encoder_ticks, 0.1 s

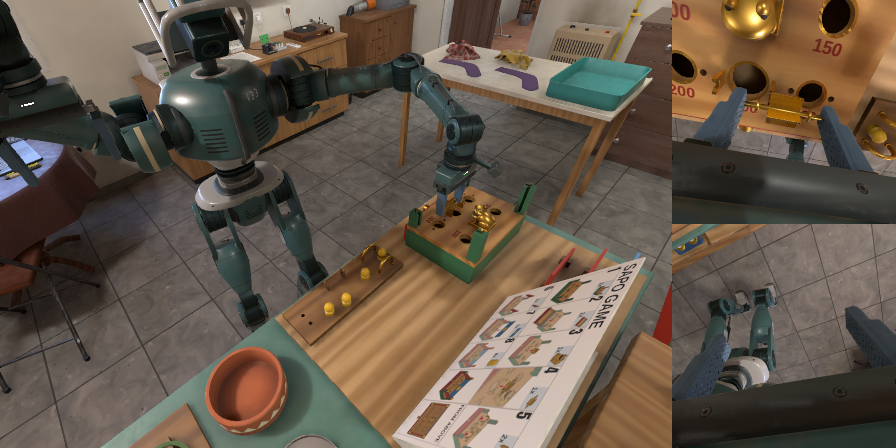R joints 162 57 -122 99 -49 115 -139, 329 -318 444, 0 0 -100, 0 -100 0, 110. L joints 102 55 -107 78 98 -84 31, 527 382 141, 0 0 -100, 16 -99 0, 69. Torso joints 427. Base. Camera 954 -198 712, -64 36 -68, 54 84 -7
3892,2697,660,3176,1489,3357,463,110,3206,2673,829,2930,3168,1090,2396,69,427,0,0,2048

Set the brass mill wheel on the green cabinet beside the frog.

3892,2697,660,3176,1489,3358,462,110,3213,2701,801,2910,3171,1105,2346,59,427,0,0,2048
